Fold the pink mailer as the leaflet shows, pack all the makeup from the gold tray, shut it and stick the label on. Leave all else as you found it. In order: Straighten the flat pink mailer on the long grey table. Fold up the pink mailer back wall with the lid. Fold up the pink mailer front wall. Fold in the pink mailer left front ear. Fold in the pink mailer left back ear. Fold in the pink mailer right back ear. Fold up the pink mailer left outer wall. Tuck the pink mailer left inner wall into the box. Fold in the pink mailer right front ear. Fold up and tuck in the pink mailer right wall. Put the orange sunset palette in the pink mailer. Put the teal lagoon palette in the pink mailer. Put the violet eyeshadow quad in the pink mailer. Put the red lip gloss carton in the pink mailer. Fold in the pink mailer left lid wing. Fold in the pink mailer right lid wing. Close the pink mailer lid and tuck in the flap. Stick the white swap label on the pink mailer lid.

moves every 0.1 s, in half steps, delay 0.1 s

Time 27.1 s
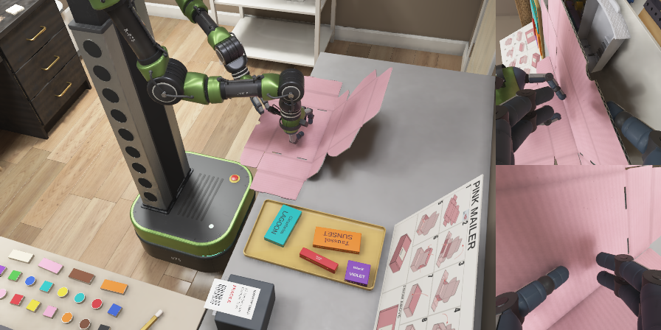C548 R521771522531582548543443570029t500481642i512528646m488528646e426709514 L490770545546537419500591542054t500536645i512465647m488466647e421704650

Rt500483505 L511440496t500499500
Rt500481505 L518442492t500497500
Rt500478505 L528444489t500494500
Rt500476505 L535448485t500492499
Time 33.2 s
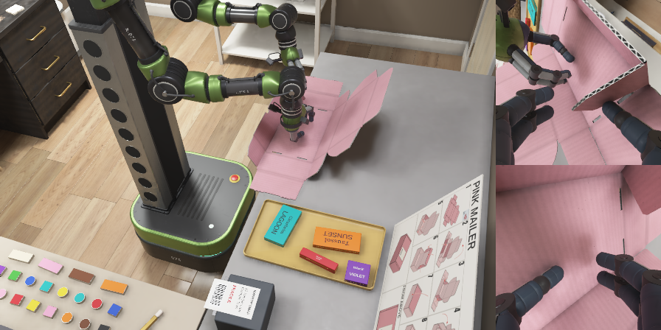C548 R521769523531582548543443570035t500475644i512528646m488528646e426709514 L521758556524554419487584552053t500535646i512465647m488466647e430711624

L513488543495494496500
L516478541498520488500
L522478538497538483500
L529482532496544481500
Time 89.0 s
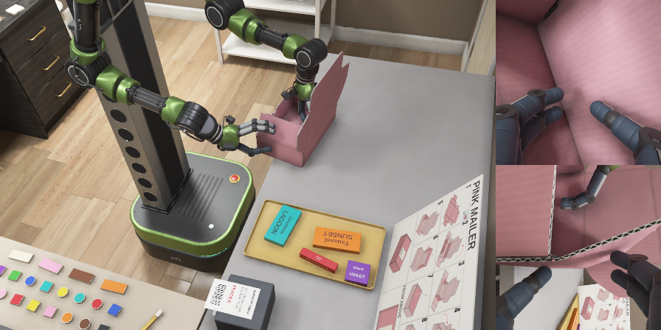C548 R493756497599517500517401501067t500460646i512544647m488545647e367704533 L527770523510582443459555573029t500521644i512476647m488476647e465706598

Rt500491500
R510504510492498507500i500503500
R515502515479496516500i500501500
R520502519470494524500t500494499i500503500m500502500
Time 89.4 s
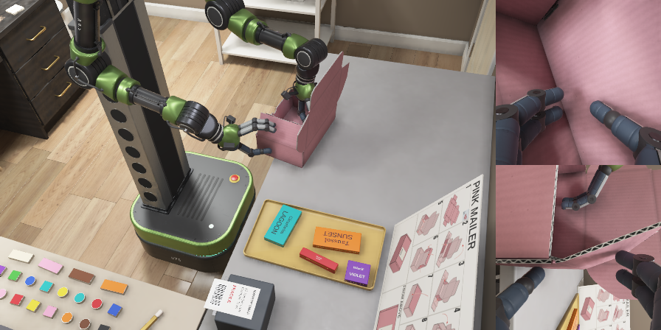C548 R493756498598520500520402506079t500453646i512549647m488550647e367704531 L527770523510582443459555573029t500521644i512476647m488476647e465706599

R523504521463492528500t500496499i500501500m500501500
R523506521459494530500t500496499
R522506520458494531500t500500499i500499500m500498500
R520508516457496529500t500505500i500496500m500496500
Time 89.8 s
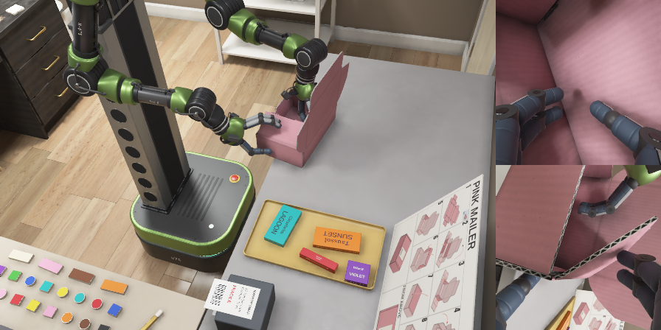C548 R495757500594533499532409524084t500450645i512550647m488550647e367705525 L527770523510582443459555573029t500521644i512476647m488476647e465706599

R519510514459496530500t500513500i500491500m500491500
R519512513459496530500t500519500i500486500m500487500
R519512513458498531500t500511500i500491500m500493500
R519512513459498530500t500507500i500494500m500498500
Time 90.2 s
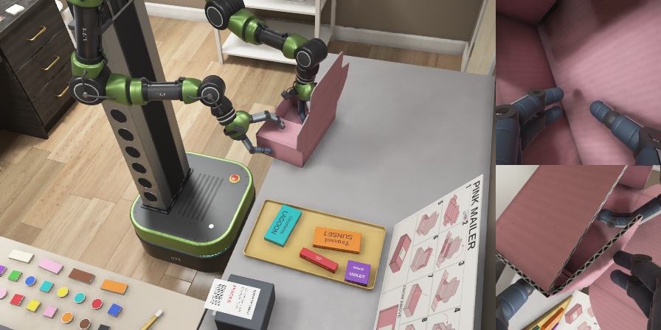C548 R497759502587548492546423545069t500456645i512545647m488541647e371707518 L527770523510582443459555573029t500521644i512476647m488476647e465706599

R519512510461498529500
R518512508463496528500t500505500i500499500
R515514506467496528500t500513499i500492500m500493500
R511514503469494527500t500514498i500491499m500492499
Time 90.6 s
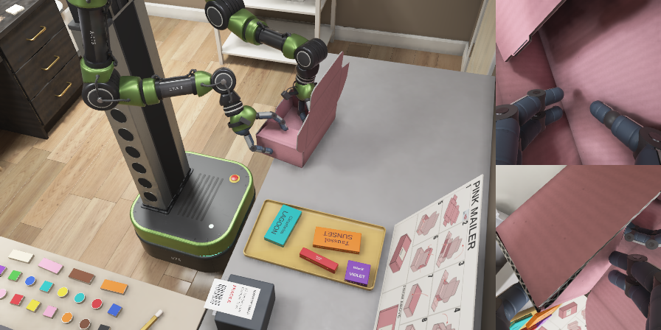C548 R498762503577560481558446561064t500459645i512541646m488540647e381710514 L527770523510582443459555573029t500521644i512476647m488476647e465706599

R510514501471494526500t500514498i500490499m500491499
R510512501473496526500t500515498i500489499m500492499
R510512501475496525500t500515498i500488499m500492499
R509512500475496525500t500516498i500488499m500492499
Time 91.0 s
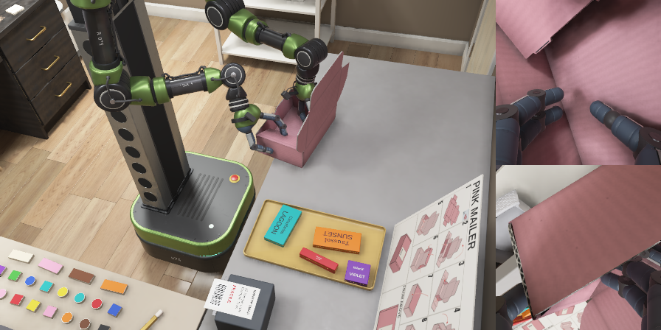C548 R498764503569567474562462569050t500465644i512535646m488531646e386711513 L527770523510582443459555573029t500521644i512476647m488476647e465706599

R509512500476496523500t500517497i500488498m500492499
R511510499475494525500t500517497i500487498m500493499
R512508498477490529500t500518496i500487497m500493498
R517506497478486531500t500517496i500487497m500493498
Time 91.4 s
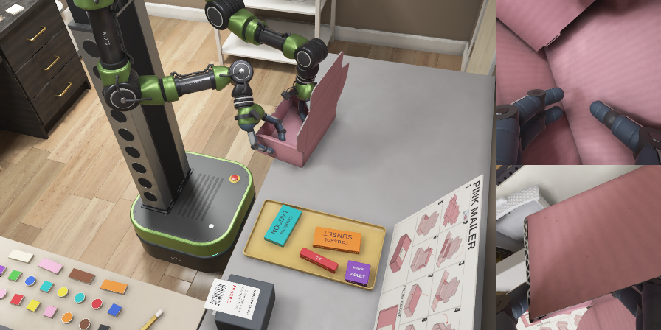C548 R498766502558573465565484574034t500473644i512526646m488521644e394712515 L527770523510582443459555573029t500521644i512476647m488476647e465706598

R520506495479484532500t500518495i500488497m500494498
R522504494479484532500t500517496m500495500
R522504494476486532500t500514497i500495499m500499501
R522502494476486532500t500514497i500495500m500499501
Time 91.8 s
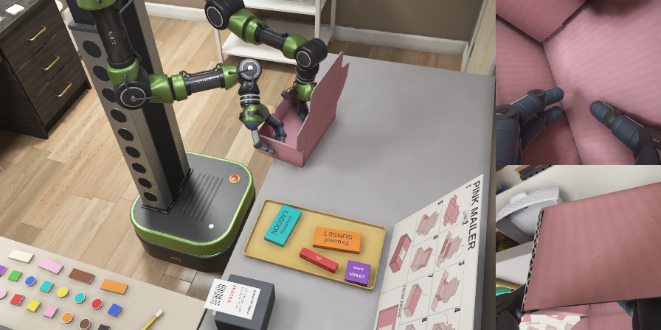C548 R499767501547579460560504580024t500477643i512520644m488516643e401712516 L527770523510582443460555573029t500521644i512476647m488476647e465706598

R520502495475488533500i500497500
R519502494475488533500t500516495i500494499m500497499
R519502494474490531500
R516502491477492524500t500519493i500489497m500494498
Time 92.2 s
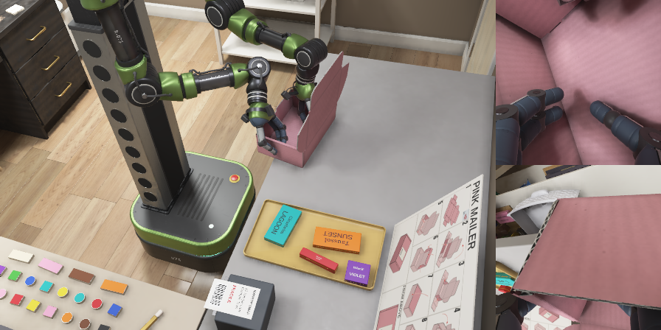C548 R499767500536581453554523581023t500478644i512521645m488515644e407712518 L527770523510582443460555573029t500521644i512476647m488476647e465706598

R512502489t500523491i500483495m500491497
R508500489494496506500t500524490i500482495
R504500486500498500500t500525490i500481495m500491497
R502498487505496493500t500525489i500480494m500490496
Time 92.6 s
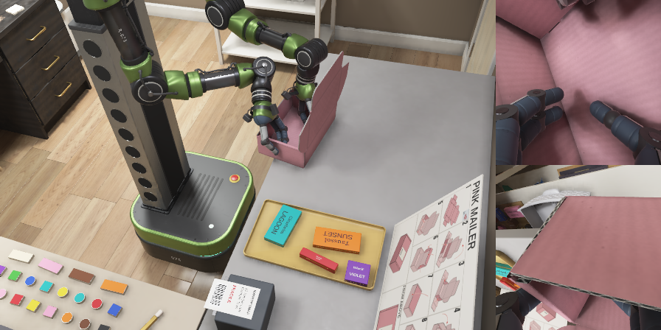C548 R500767499531581450550531581021t500480644i512522645m488514643e411712519 L527770523510582443459556573029t500521644i512476647m488476647e465706598

R501496490509496483500m500489496
R502494495513496474500t500523489i500480493m500486495
R502492499516496471500t500521490i500482493m500486495
R502492503516496468500t500520491i500485495m500486495
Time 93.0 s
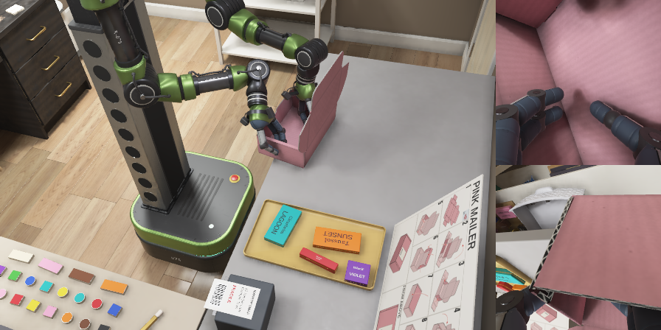C548 R499767497540580456551520584005t500488641i512511643m488509642e403712517 L527770523510582443459555573029t500521644i512476647m488476647e465706598

R502492503516496468500t500521490m500485494
R502490503513498474500t500522489i500486495m500484493
Rt500523488i500486494m500482491
Rt500523488m500481490
